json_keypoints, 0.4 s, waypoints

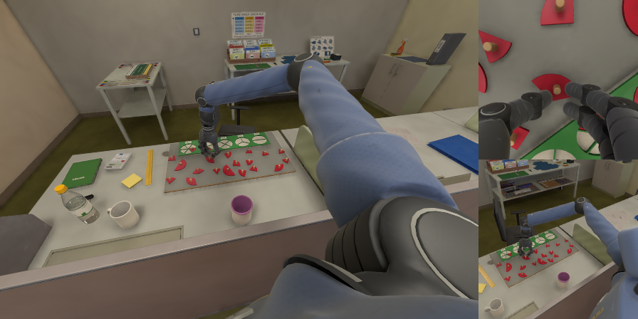R 886 -348 48, 6 4 -100, 90 43 7, 15, tips 0 -20 177, 15 18 178, -15 18 178. Base. Head -34 42. Camera 128 -53 725, 62 -41 -67, -55 -83 0
{"arm": {"points": [878.8, -352.3, 168.2, 870.1, -355.4, 47.2, 901.9, -340.1, 49.7], "thumb": [0.0, -19.7, 176.7], "index": [15.2, 18.5, 178.1], "middle": [-15.2, 17.9, 177.9]}, "base": [0.0, 0.0, 0.000], "head": [-0.586, 0.729]}

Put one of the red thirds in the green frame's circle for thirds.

{"arm": {"points": [877.9, -352.2, 158.2, 875.6, -352.3, 37.7, 894.8, -343.1, 39.2], "thumb": [0.0, -11.3, 176.8], "index": [15.2, 10.9, 178.2], "middle": [-15.2, 10.3, 178.0]}, "head": [-0.583, 0.727]}
